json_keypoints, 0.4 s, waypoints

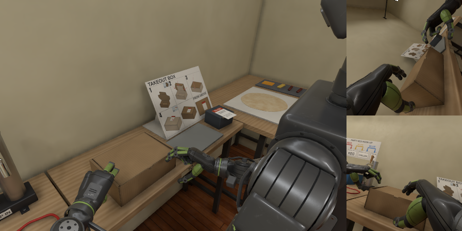R 375 102 903, 61 54 -58, 69 -2 72, 68, tips 15 5 125, 24 87 125, 6 88 125, -10 40 66, -22 39 59. L 481 297 904, 58 -46 -68, -23 70 -67, 68, tips 15 -5 125, 24 -88 125, 6 -88 125, -10 -40 66, -21 -39 60. Base. Camera 23 506 1412, 59 -65 -49, -73 -68 2
{"right": {"points": [301.0, 37.3, 972.8, 344.1, 102.7, 871.7, 405.1, 101.2, 935.2], "thumb": [15.3, 4.6, 124.8], "index": [23.6, 86.9, 125.3], "middle": [6.3, 88.4, 125.4], "ring": [-9.8, 40.0, 65.8], "little": [-21.5, 38.8, 59.4]}, "left": {"points": [411.5, 351.5, 985.7, 470.5, 327.5, 875.0, 490.9, 265.7, 933.9], "thumb": [15.0, -5.1, 124.5], "index": [23.7, -87.8, 125.4], "middle": [6.1, -88.2, 125.2], "ring": [-10.3, -40.1, 65.7], "little": [-21.4, -39.2, 59.7]}, "base": [0.0, 0.0, 0.000]}

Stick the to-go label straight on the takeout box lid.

{"right": {"points": [287.2, -46.7, 966.6, 357.7, 3.2, 878.2, 393.5, 0.2, 924.7], "thumb": [15.3, 18.4, 124.8], "index": [23.6, 69.6, 125.4], "middle": [6.3, 69.8, 125.5], "ring": [-9.9, 40.1, 65.8], "little": [-21.5, 38.6, 59.5]}, "left": {"points": [424.7, 351.5, 1025.1, 482.4, 319.9, 920.8, 497.3, 278.9, 956.9], "thumb": [15.0, -20.7, 124.6], "index": [23.7, -69.1, 125.5], "middle": [6.0, -69.6, 125.2], "ring": [-10.4, -40.1, 65.7], "little": [-20.9, -39.2, 59.2]}}
